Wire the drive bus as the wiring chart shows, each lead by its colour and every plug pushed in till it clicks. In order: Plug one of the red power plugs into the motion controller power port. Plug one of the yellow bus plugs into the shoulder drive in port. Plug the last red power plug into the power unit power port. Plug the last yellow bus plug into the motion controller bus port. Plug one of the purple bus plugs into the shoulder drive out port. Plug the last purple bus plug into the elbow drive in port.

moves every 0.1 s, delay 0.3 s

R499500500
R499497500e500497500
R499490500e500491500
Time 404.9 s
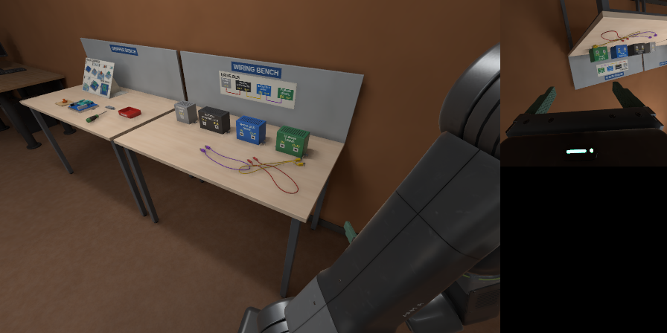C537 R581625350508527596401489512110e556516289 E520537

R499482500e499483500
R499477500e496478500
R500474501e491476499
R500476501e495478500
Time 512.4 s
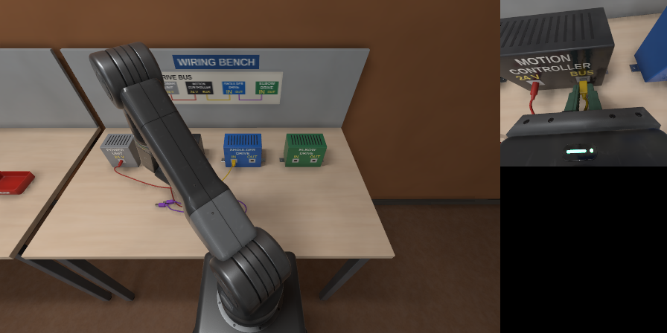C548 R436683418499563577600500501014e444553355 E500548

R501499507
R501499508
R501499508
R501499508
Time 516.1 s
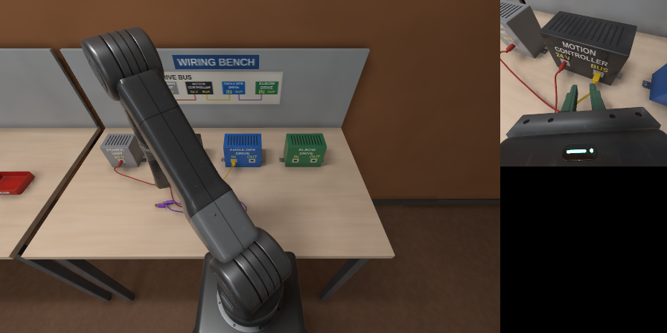C548 R433673406464564567587498549022e448544350 E500548

R496500480499481500500
R496501481500481500500
R496502481500481499500
R496502481499481499500
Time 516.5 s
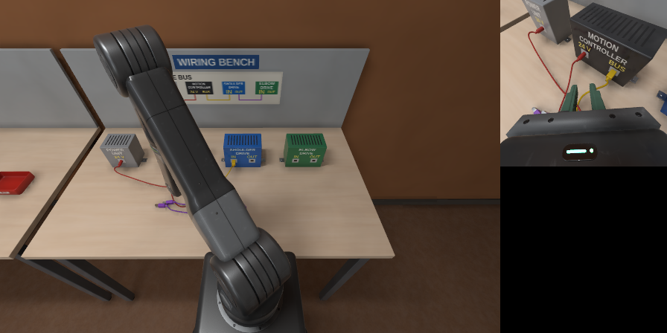C548 R431673397445566552567497574022e453544354 E500548

R497502481499481500500
R497503482499481500500
R497504483499481499500
R497505483500481499500
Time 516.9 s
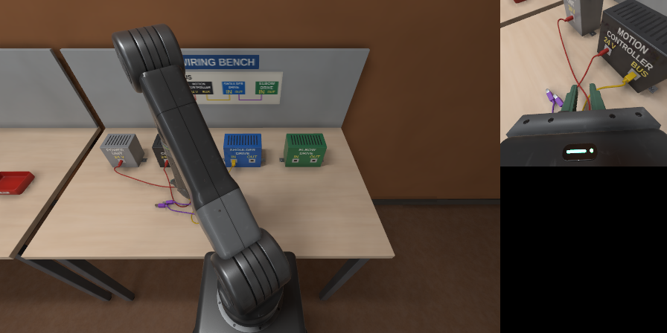C548 R429675389434567534544497590022e458545358 E500548

R497505484500481499500
R497505486499480500500
R498505487499481500500
R500505489500484499500
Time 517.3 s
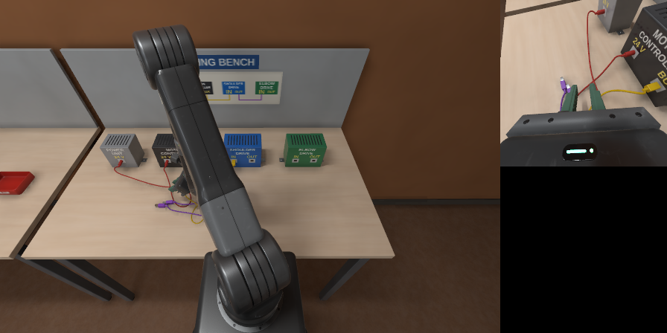C548 R427677382428568514517498599022e464547363 E500548

R500504492500487499500
R499503495500490500500
R500501496499494500500
hold
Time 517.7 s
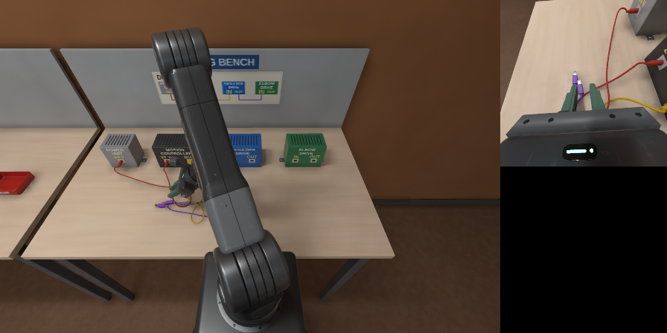C548 R426679377428569496492498600022e469549367 E500548

hold
hold
hold
hold
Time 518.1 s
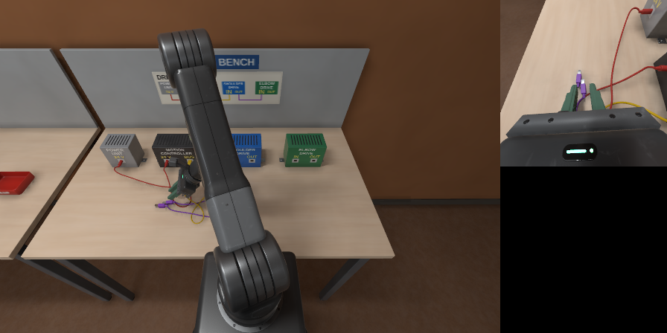C548 R426680376429569491487499599022e470550368 E500548

hold
R499502499
R498505498500499500500
R497509498
R497512498
R496514497500499501500
R495515497
